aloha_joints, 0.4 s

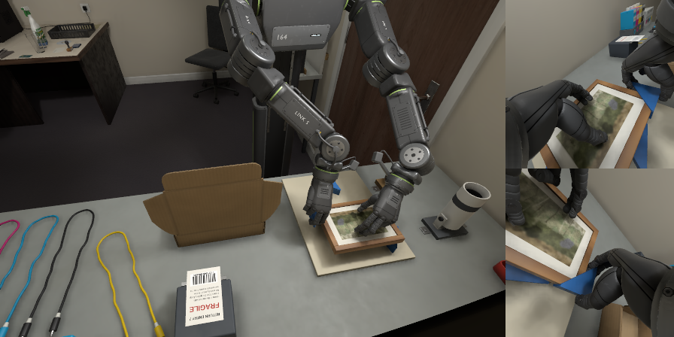R joints 76 5 -118 54 62 -60 79, 604 -75 74, -22 -14 -97, 95 -26 -18, 37, tips 12 12 104, 20 62 106, 5 60 106, -8 35 50, -18 34 46. L joints 63 0 -74 11 117 -43 -40, 657 34 92, -19 -38 -91, -87 50 -3, 60, tips 13 -3 105, 20 -76 106, 5 -76 106, -8 -34 56, -18 -33 50. Torso joints 885. Base. Camera 996 -326 650, -72 14 -68, 18 98 0
[1.096, 0.004, -1.285, 0.195, 2.043, -0.754, -0.694, 0.75, 0.013, -0.003, 0.105, 0.020, -0.076, 0.106, 0.005, -0.076, 0.106, -0.008, -0.034, 0.056, -0.018, -0.033, 0.050, 1.325, 0.088, -2.062, 0.939, 1.089, -1.046, 1.382, 0.46, 0.012, 0.012, 0.104, 0.020, 0.062, 0.106, 0.005, 0.060, 0.106, -0.008, 0.035, 0.050, -0.018, 0.034, 0.046, 0.885, 0.000, 0.000, 0.000]

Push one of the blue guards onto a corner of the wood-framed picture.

[1.094, 0.002, -1.291, 0.194, 2.038, -0.758, -0.682, 0.76, 0.013, -0.003, 0.105, 0.020, -0.075, 0.105, 0.003, -0.078, 0.106, -0.009, -0.034, 0.055, -0.018, -0.033, 0.050, 1.320, 0.123, -2.040, 0.961, 1.070, -1.018, 1.482, 0.60, 0.012, 0.006, 0.104, 0.020, 0.071, 0.106, 0.004, 0.070, 0.106, -0.008, 0.035, 0.051, -0.017, 0.034, 0.046, 0.885, 0.000, 0.000, 0.000]
